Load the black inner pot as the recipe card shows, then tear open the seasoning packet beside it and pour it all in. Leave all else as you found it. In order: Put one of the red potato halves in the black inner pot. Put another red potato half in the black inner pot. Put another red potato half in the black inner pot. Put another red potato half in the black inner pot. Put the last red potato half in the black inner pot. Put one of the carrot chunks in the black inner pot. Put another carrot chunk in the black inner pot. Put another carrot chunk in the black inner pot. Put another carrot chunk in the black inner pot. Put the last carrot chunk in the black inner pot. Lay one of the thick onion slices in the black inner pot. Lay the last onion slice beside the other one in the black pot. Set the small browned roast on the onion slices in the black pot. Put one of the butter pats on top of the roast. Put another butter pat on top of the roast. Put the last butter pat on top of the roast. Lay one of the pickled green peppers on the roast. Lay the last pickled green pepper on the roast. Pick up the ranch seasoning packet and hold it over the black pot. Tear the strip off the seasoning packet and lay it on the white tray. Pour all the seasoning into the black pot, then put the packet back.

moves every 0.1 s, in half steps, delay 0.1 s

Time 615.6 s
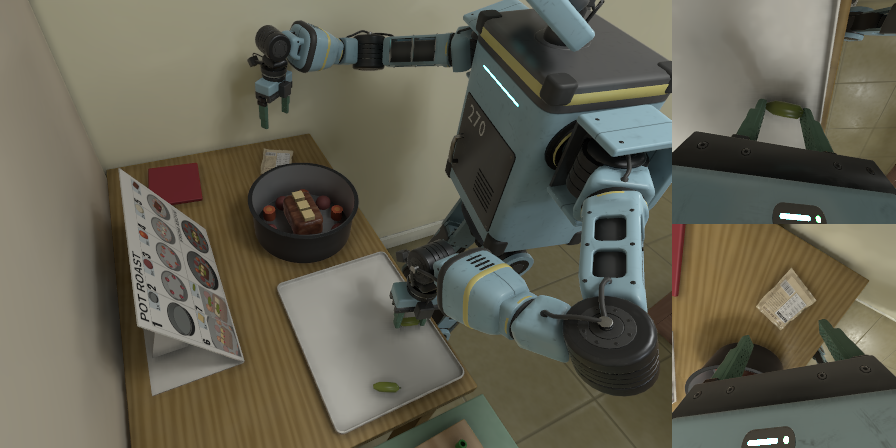C546 R471660510500600500549500587092e537622546 L558696368501600497599500514048e596609312

L489408510500520500500
L474398525500532500500
L456404543500540500500
L437424565500544498500
L422446579500546498500e398466557
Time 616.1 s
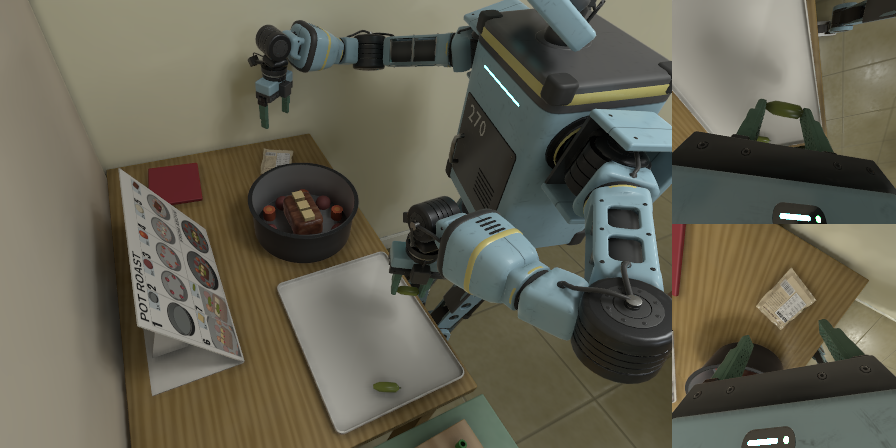C546 R472660510500600500549500587092e537622546 L553674373499600497600500492048e593599312

L415470587500544500500e394474570
L411486589500542500500
L413498589500540500500
L411498589500540502500
L411502591502538500500
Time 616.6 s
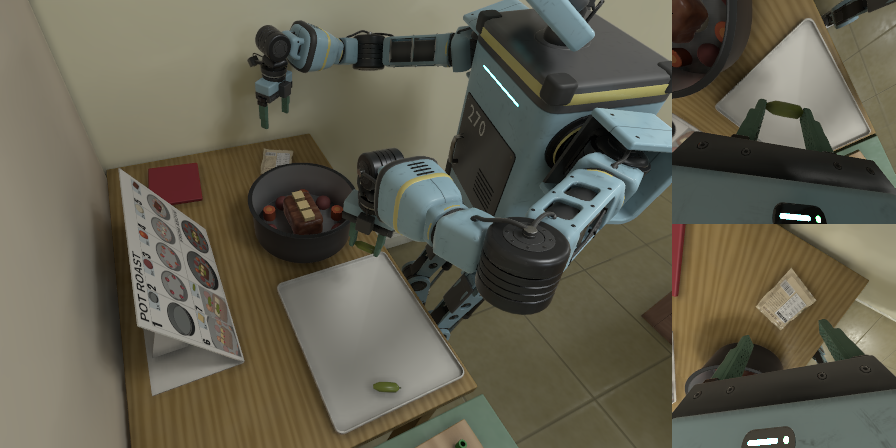C546 R471660510500600500549500587092e537622546 L530666396499600497588499453048e566594332

L411502591502538500500e435504598
L411502589500538502500
L409500590500540502500
L411504589500540502500
L413510587500538502500
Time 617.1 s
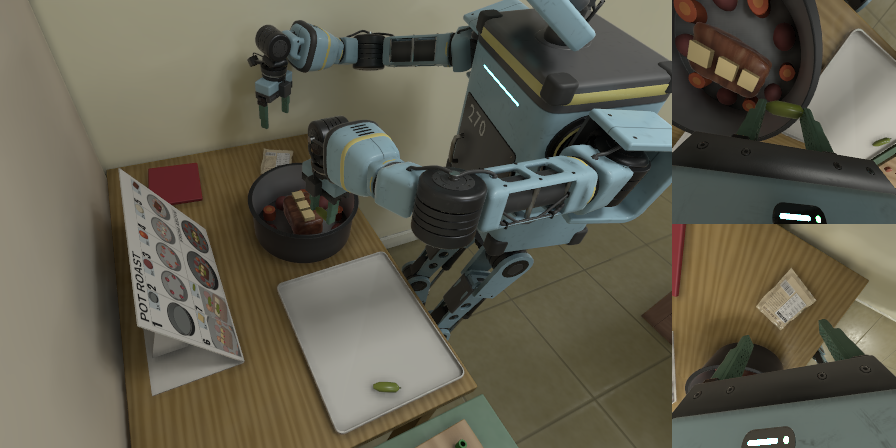C546 R471660510500600500549500587092e537622546 L506666420499600497565499424048e549597359

L420524580500536502500
L434542565500532502500
L457552537500520502500
L482554513500510502500e499528535
L494548499e502520512
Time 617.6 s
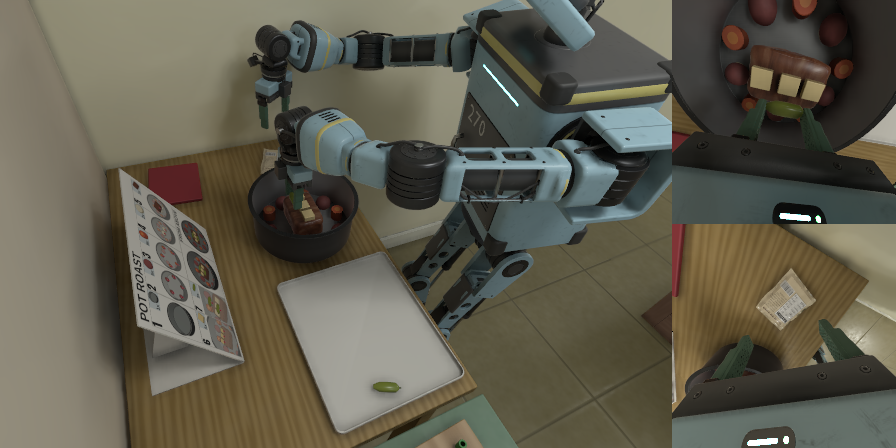C546 R471660510500600500549500587092e537622546 L488675439498600498539499408048e544605387

L497538496
L500522498
hold
hold
hold
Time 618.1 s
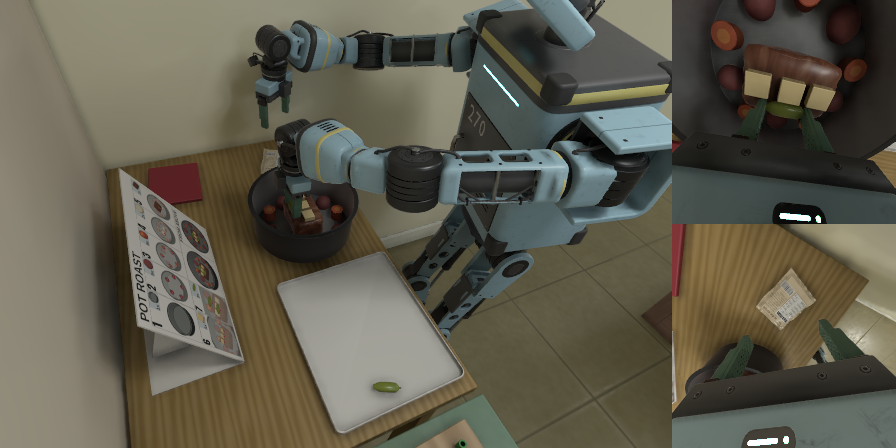C546 R471660510500600500549500587092e537622546 L487681439497600499539500408048e544609389

L500502498500500500515
hold
hold
hold
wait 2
L500478500
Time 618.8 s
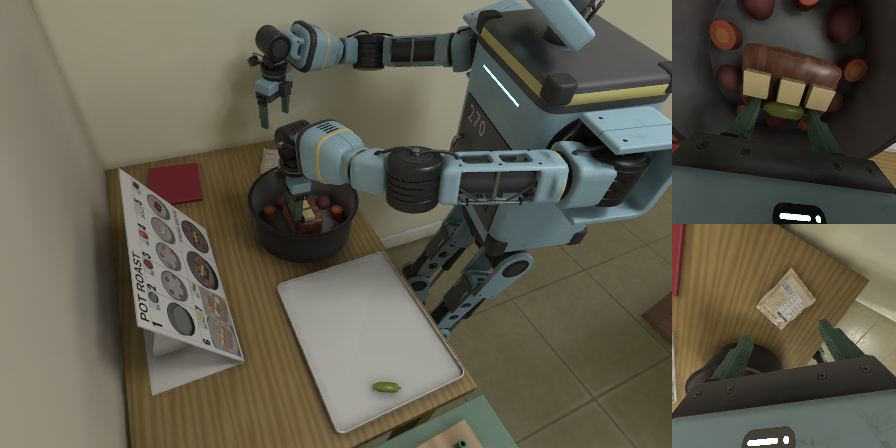C546 R471660510500600500549500587092e537622546 L487682439497600499539500408063e544609389

L501454496500496500503
L512436474500486500500
L528436445500476500500
L543454412500470500500e513458391
L553478390500468498500e526468374
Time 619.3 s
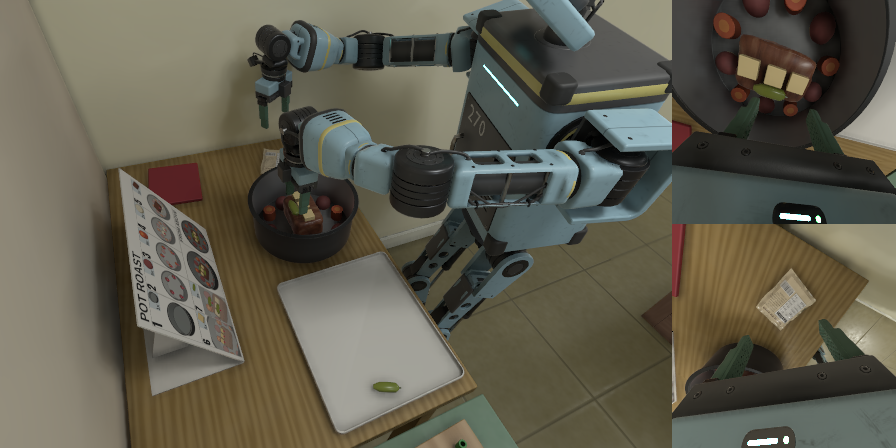C546 R471660510500600500549500587092e537622546 L491668431497600498550500413066e544602379

L560494379500466498500e538480370
L562498379500466498500e549486375
L562498379500468500500e560488383
L562500379500468500500e568492392
L562500379500468498500e575494399
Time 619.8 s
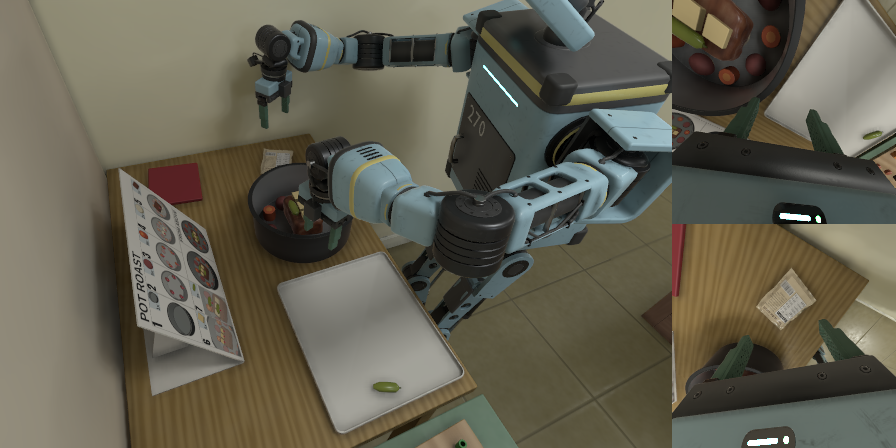C546 R471660510500600500549500587092e537622546 L507666400497600498573500432066e555596346

L562504379500468498500e580498406
L560502379500468498500e587498413
L560502379500466498500e595500422
L560508381498466500500e598504430
L560518383498466500500e600508439
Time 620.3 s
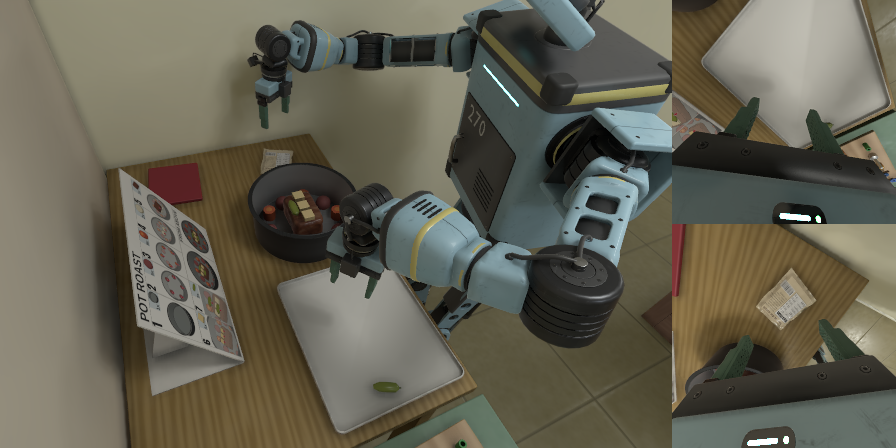C546 R471660510500600500549500587092e537622546 L523667367498600497591500458066e578595321

L561534385500466498500
L553542390500466500500
L549556403500466498500
L542560418498470498500
L529552443498478500500
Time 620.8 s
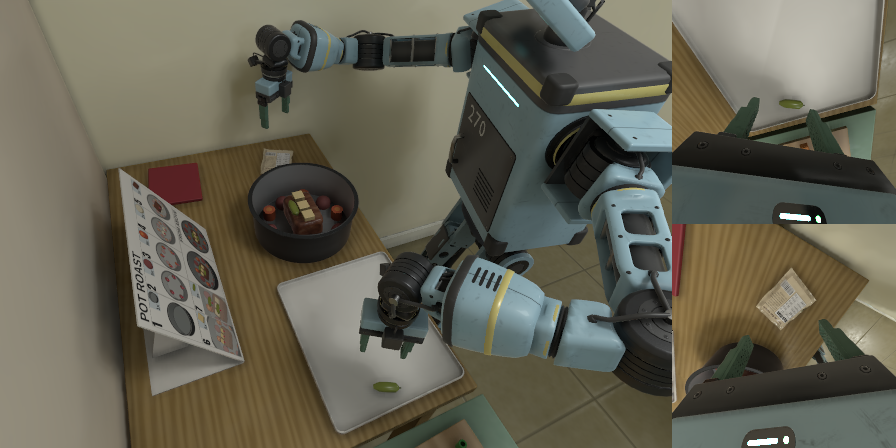C546 R472660510500600500549500587092e537622546 L537676341500600497599500485066e603600309

L517538467500486500500
L508520485
L501506494
L500502498
hold
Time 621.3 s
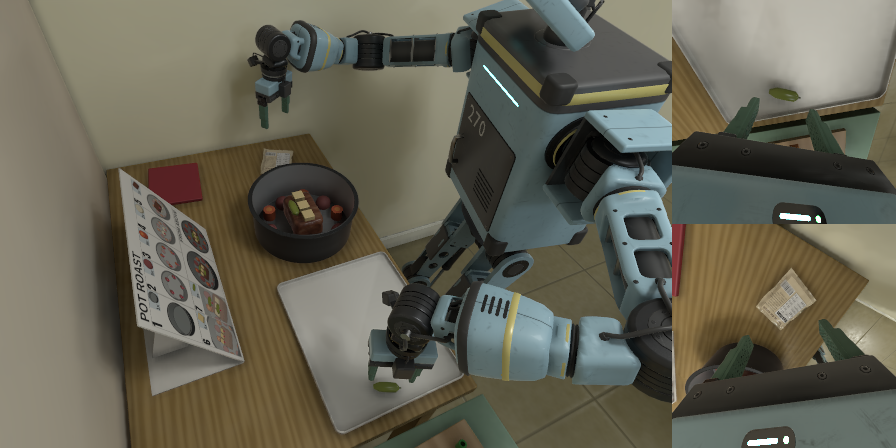C546 R471660510500600500549500587092e537622546 L542685332500600497600499497066e608602308

hold
hold
L500514502
L500532502500500502497
L502548502
L502552502500500500497e481508505
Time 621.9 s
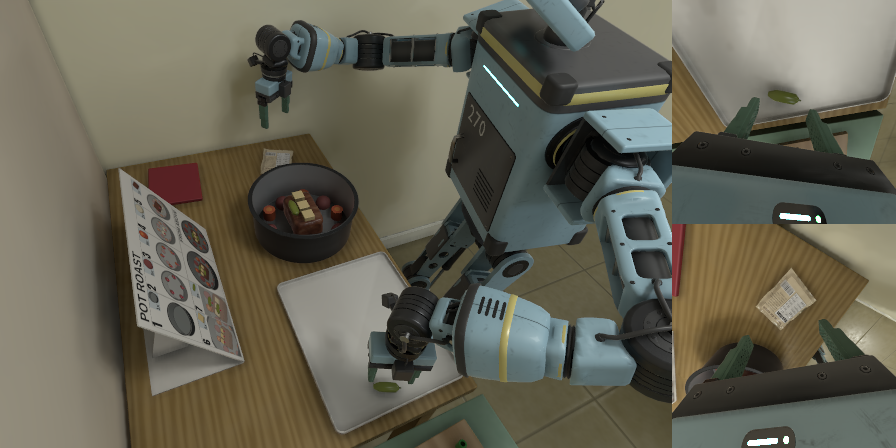C546 R471660510500600500549500587092e537622546 L542687332500600497600500497066e607603308

L500546502
L498534500498500500497
L500520500
L502508500500500500497
hold
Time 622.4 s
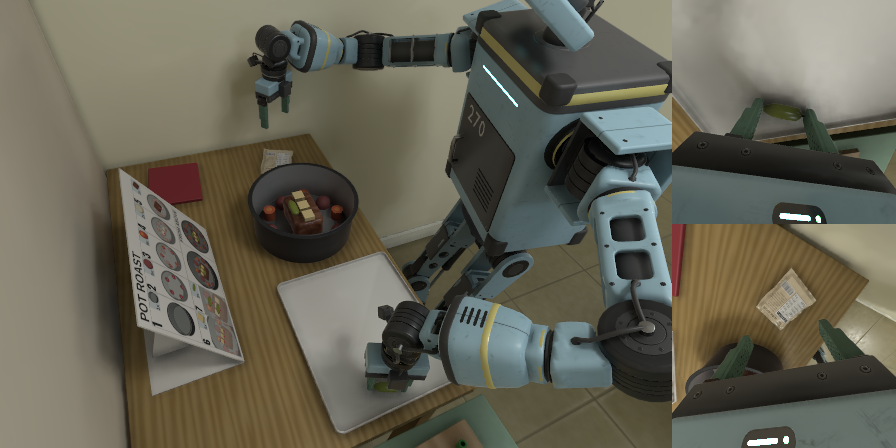C546 R471660510500600500549500587092e537622546 L542699332500600496600500497057e603606309

L500498500500500500497
hold
L500500500500500500497
L500500500
hold
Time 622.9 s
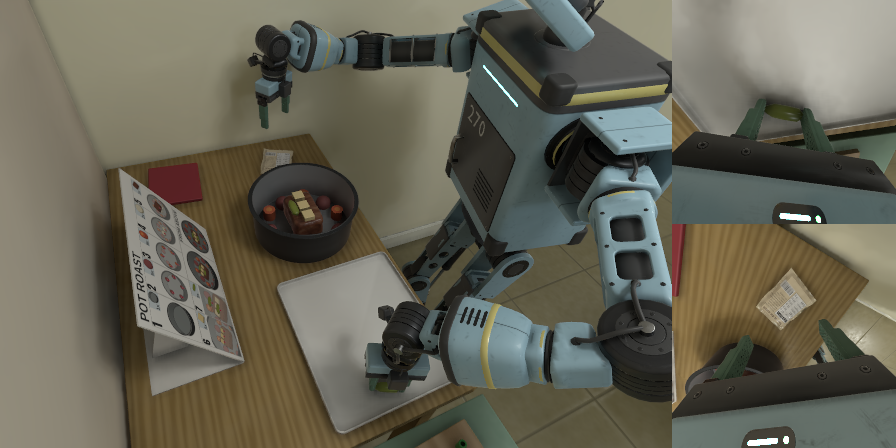C546 R471660510500600500549500587092e537622546 L542699332500600496600500497049e603606309

hold
hold
L500480500500500500497
L500454500500502500496
L497424505500508500509
L494404513500516500497
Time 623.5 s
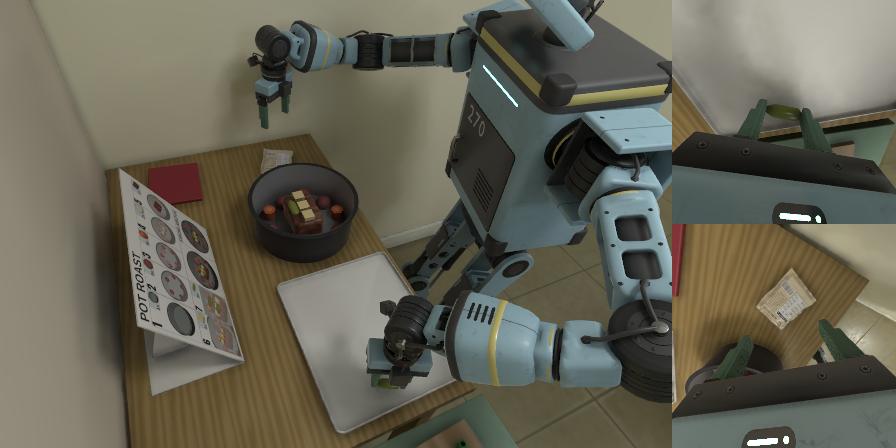C546 R471660510500600500549500587092e537622546 L542692332500600496600500496047e605604308

L486396539500526500496
L476402565500532500509
L466426591500534498497e442472517
L459450608500534498500e417474527
L456474618500534498509e403482540
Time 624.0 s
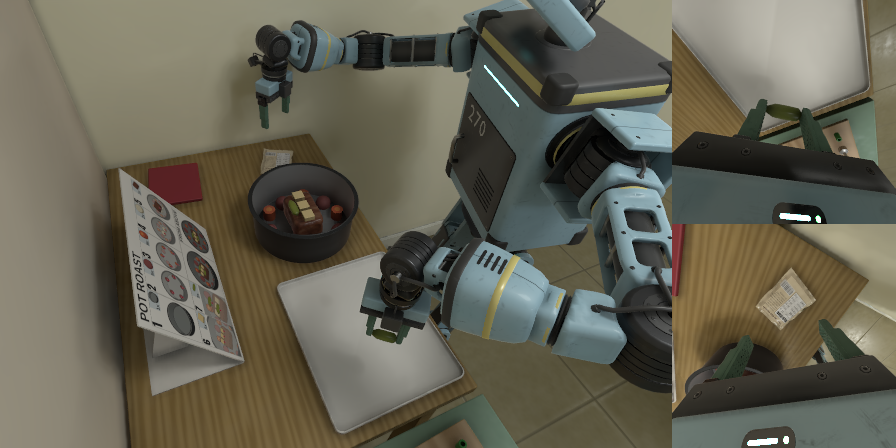C546 R472660510500600500549500587092e537622546 L536668348499600496595500469046e602598309

L457492622502532500500e400492548
L455494625502530502500e402492558
L457500622502530500500e403496566
L455500623502530500500e407500576
L455502623500530500500e410502583
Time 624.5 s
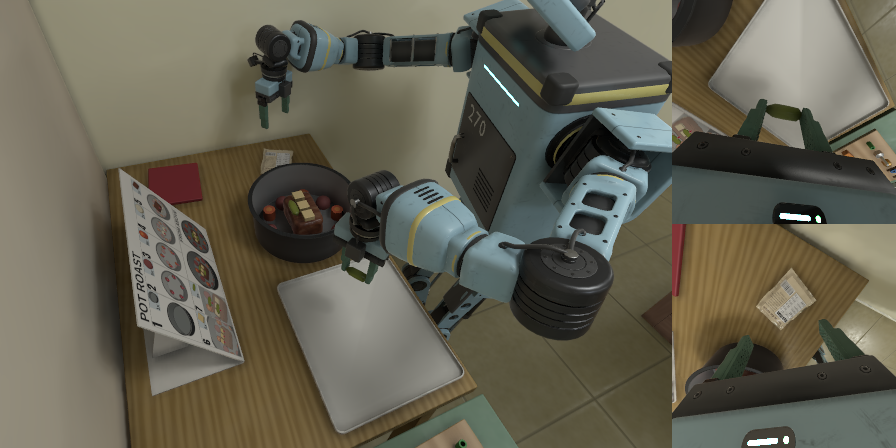C546 R471660510500600500549500587092e537622546 L525666378498600497584500445047e575595323

L455500623500530502500e419502590
L457502624502532500500e426506597
L457498622502530500500e435506602
L457502622500530500500e442508607
L455502623500530502500e451510611
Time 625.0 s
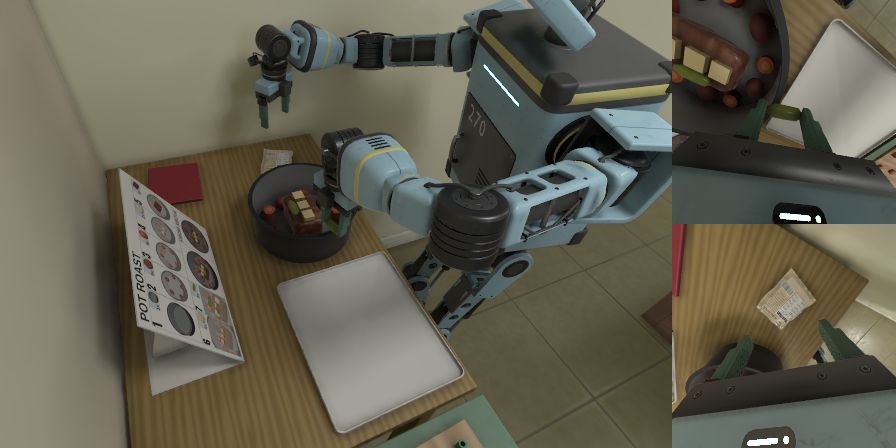C546 R471660510500600500549500587092e537621546 L512666414498600497563499422047e554596349

L457504620502530502500e462512616
L459520612502528502500e471522612
L465538597500526502500e480532604
L477552558500518502500e491536568
L488552524
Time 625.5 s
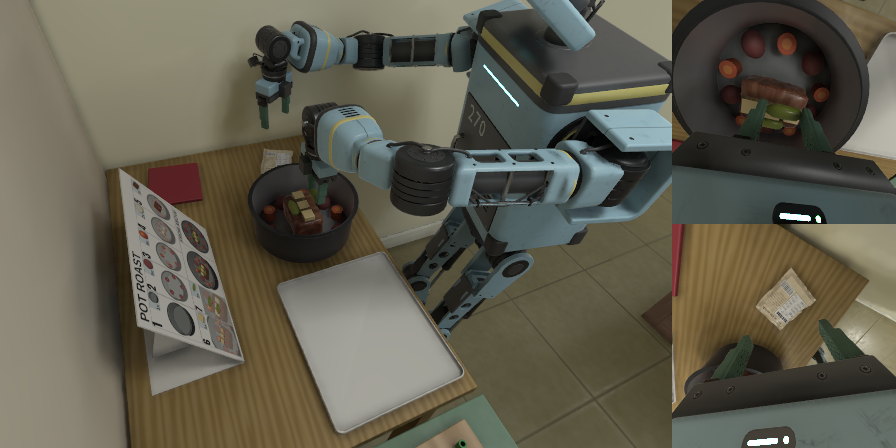C546 R472661510500600500549500587092e537622546 L502672444498600498541499409047e544601379

L496548501500502502500
L500540498
L500522498
hold
L500502498500500500509
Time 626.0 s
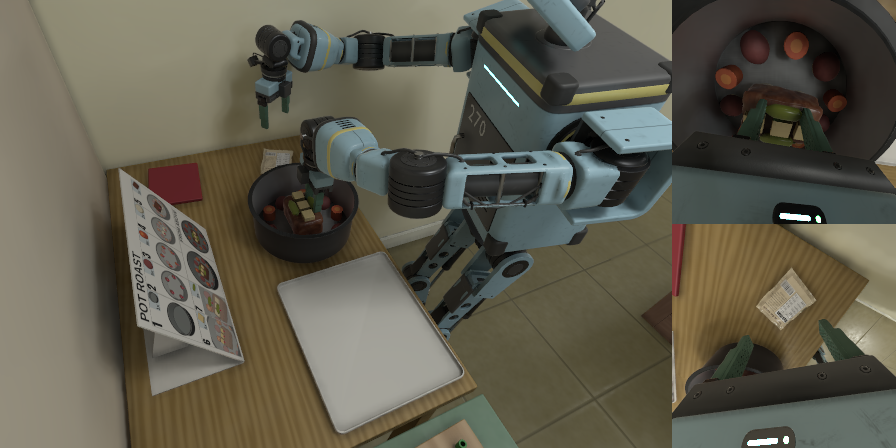C546 R471660510500600500549500587092e537622546 L501681445497600498539500408047e544607384

hold
hold
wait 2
L500502500500500500516
hold
L500500500
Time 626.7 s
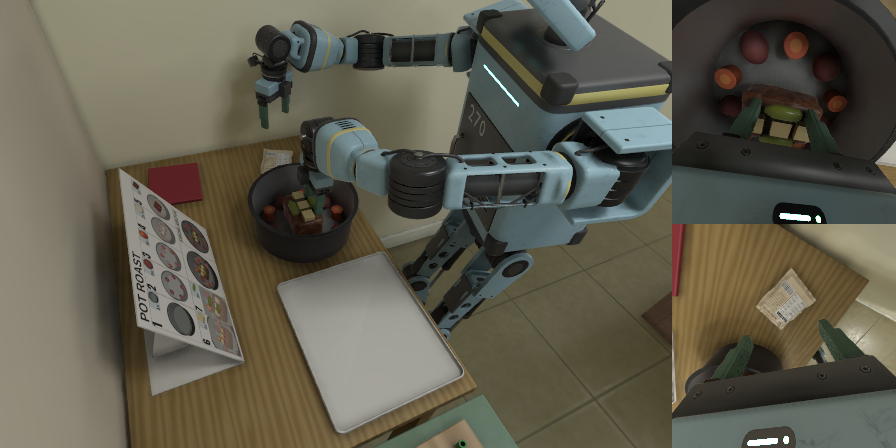C546 R471660510500600500549500587092e537622546 L501681445497600498539500408061e544608384

hold
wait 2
R500506500500508500518 L500478500
R500514500498520500500 L500454500
R500526500498534498500 L500426500
R500538500498546498500 L501406496502500500467e499444482
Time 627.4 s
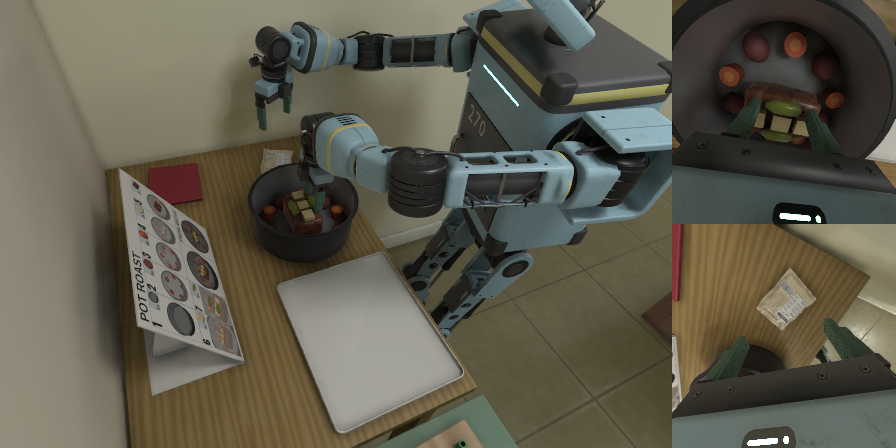C546 R471661510500600500555500584110e538622546 L500677445497600499539500408063e544605383

R500548498496558499500 L502396477514502502500
R500552498496568499500 L506404450527504504500
R499552496495568497500 L510430425542508507500
R499548496495564497500 L512456409550510510500
R500544498498558498500 L513470403555510511500e580534339
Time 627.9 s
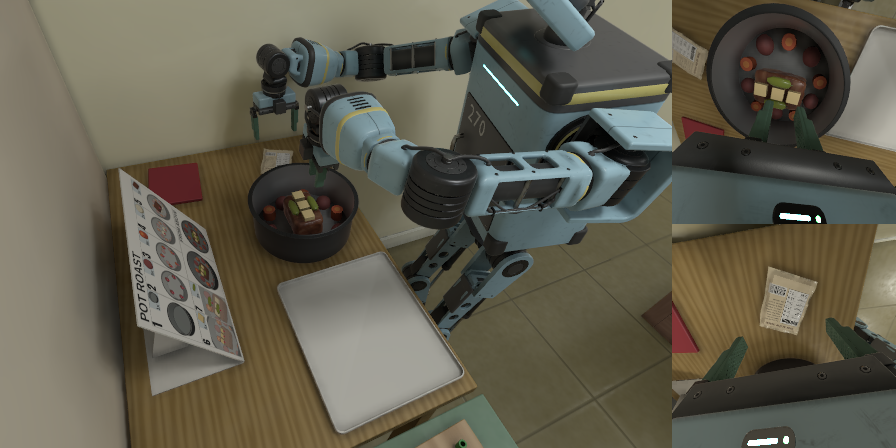C546 R471674510501600496590501543110e540630544 L502653436493598517535519408030e548595362

R500538500498552498500 L513470403555508513500
R498528500498538500500 L513468407551506516500
R500520500498524500500 L512470411547504517500
R500510500500514500500 L508474426539504516500
L506482446528502512500
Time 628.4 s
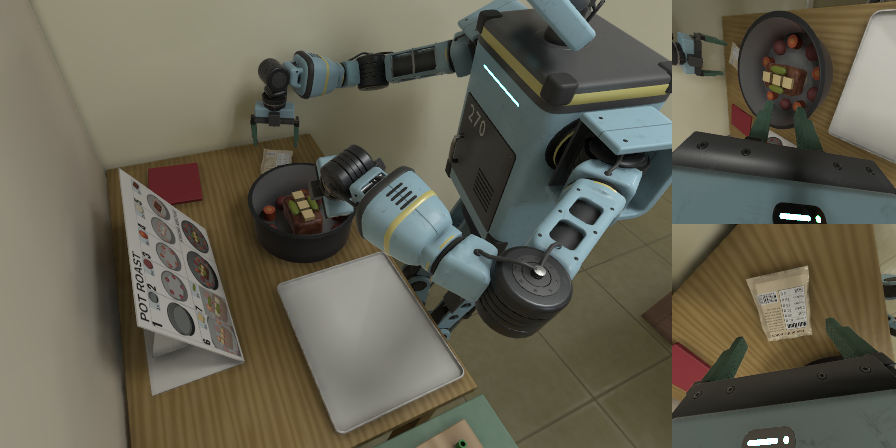C546 R471683509500600493600500503110e542635543 L506644410483577561523564426030e572606326

R500502500500500500500 L502490473515502506500
L501498492
hold
L500502500500500500500
hold
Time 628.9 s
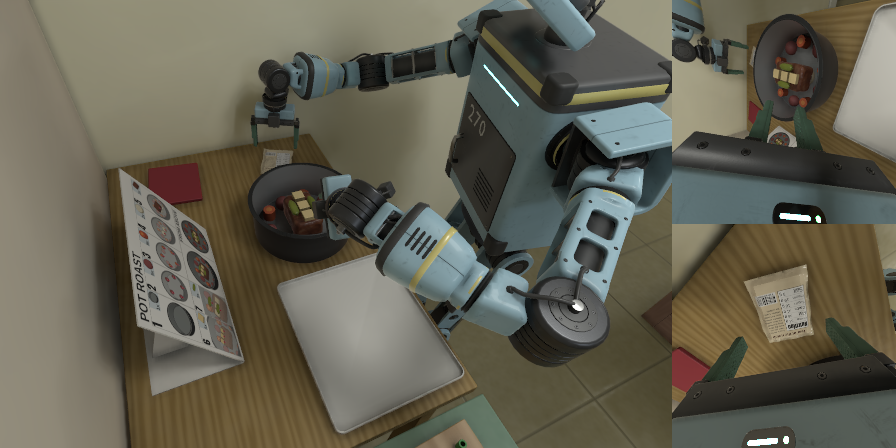C546 R471684509500600493600500500110e542636543 L506641403480567571518574435030e581610320

hold
R500512502
R501532504
R503552504 L498500500
R500562502500500500497e505516495
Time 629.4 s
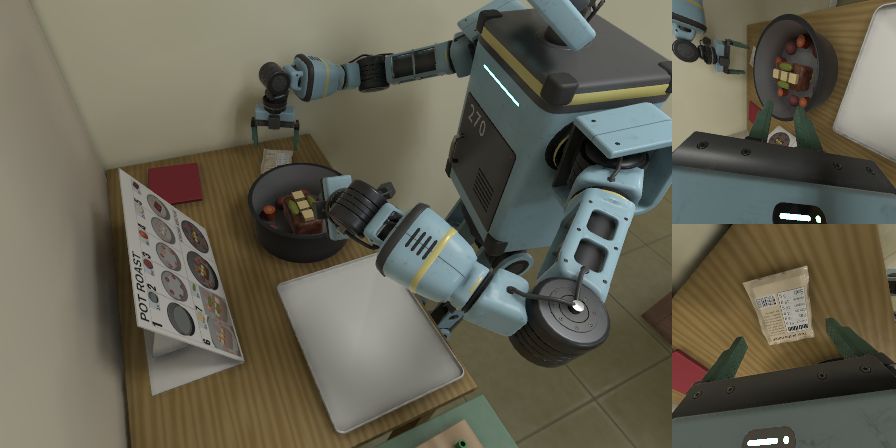C546 R471687510500600493600500501110e542637543 L506641403480567571518574435030e581610320

R500560502e505512493
R500548502500500500497
R500526500
R500512500500500500497
hold
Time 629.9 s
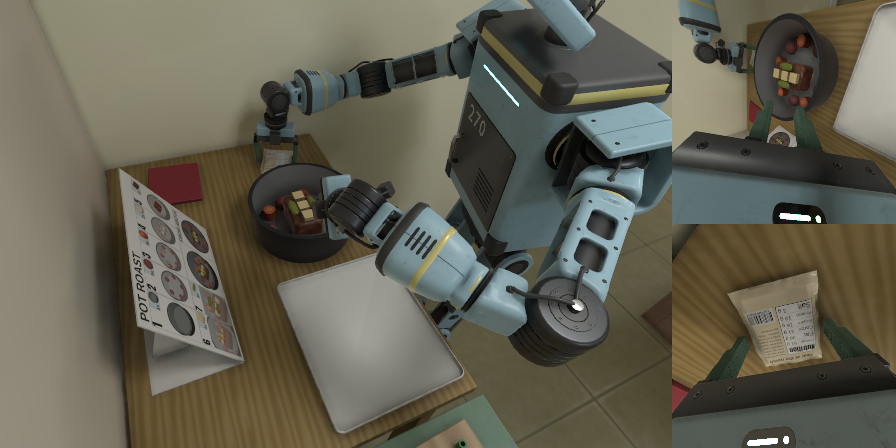C546 R471699510500600493600500501104e544640541 L506641403480567571518574435030e581610320

R500500500500500500497
hold
R500500500500500500497
hold
R500500500500500500497
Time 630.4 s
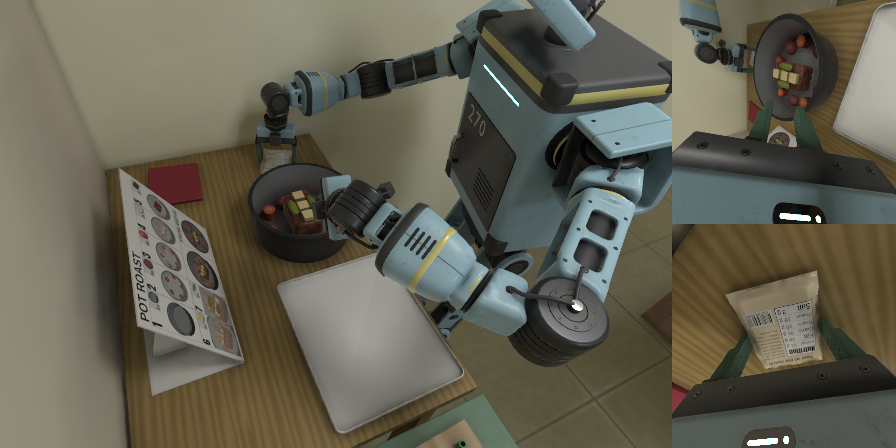C546 R472700510500600493600500501095e544640540 L506641403480567571518574435030e581610320

R500500500
R500500500500500500497
hold
R500500500500500500497
hold
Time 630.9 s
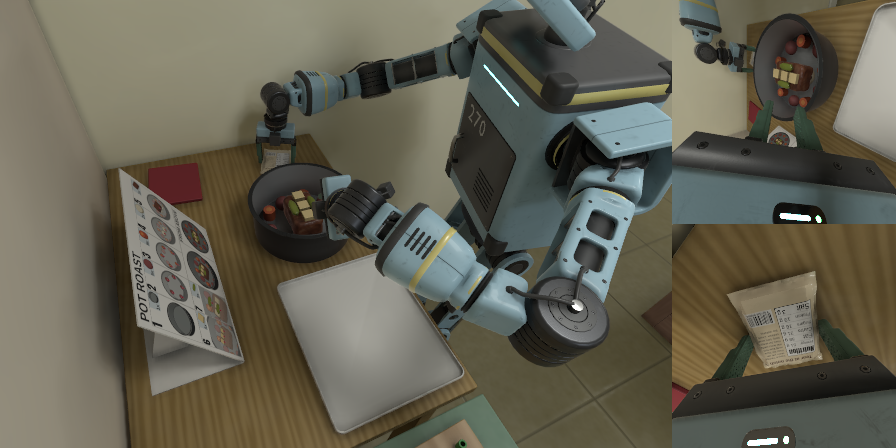C546 R471700510500600493600500501091e543640540 L506641403480567571518574435030e581610320

R500500500500500500497
hold
R500500500500500500497
R500492500
R500474500
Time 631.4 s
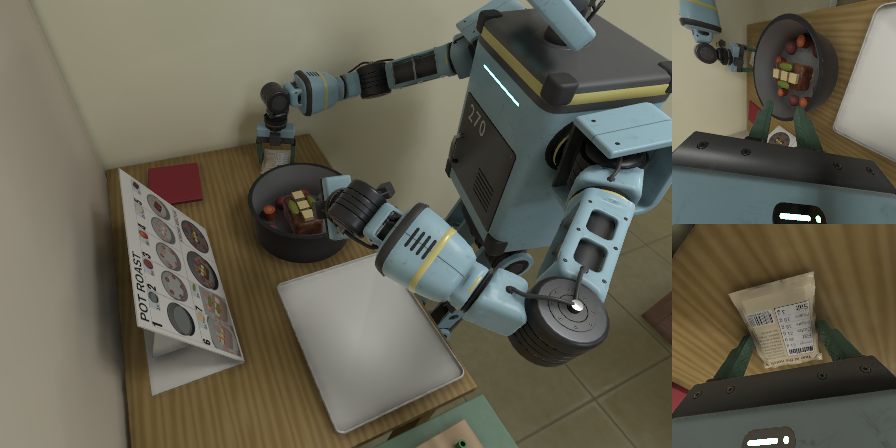C546 R471700510500600493600500501088e543640540 L506641403480567571518574435030e581610320

R500452498496498501497
R500432498494498501500
R501412496490496500500
R503392491484494499500
R507382479477492498497
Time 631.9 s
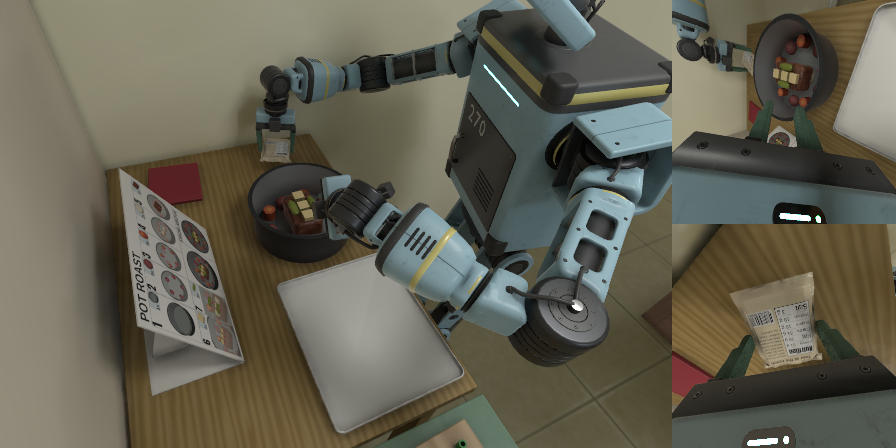C546 R472686509500599489600500502086e543636544 L506641403480567571518574435030e581610320

R514382459473490496500e487468510
R523398431469488497500
R533422406467488495500
R538448384467488493500 L497496509e494492503
R543476376467488493500 L492494528e482490511
